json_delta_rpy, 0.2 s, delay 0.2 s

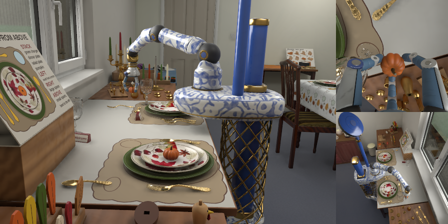R 487 -457 93, 0 0 -100, 62 -78 0, 50, tips 0 -31 147, 29 17 146, -30 17 146. Base. Camera 268 1506 457, -1 -97 -25, -100 0 2

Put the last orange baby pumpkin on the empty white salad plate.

{"arm": {"position": {"x": -2.6, "y": 1.2, "z": 33.5}, "grip": 0.25}}
